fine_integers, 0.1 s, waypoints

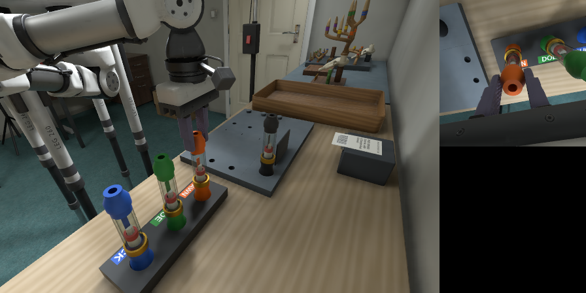R 699 -64 178, 0 0 -100, 4 -100 0, 33. Camera 947 -325 387, -50 68 -54, 82 57 -4
69916,-6396,17845,-31372,-560,-66,3310

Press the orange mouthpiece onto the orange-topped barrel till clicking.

69980,-6379,15848,-31421,-475,11,2126
